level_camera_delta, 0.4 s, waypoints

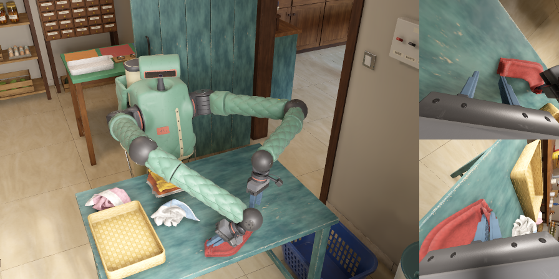R -5 1246 1180, -74 67 4, -67 -74 4, 5. L 183 1184 1345, -10 98 -14, -59 -17 -79, 44. Base. Camera 1282, 0 54 84, 100 1 0

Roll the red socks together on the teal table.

R504507500500499509495 L500500500 B500500500
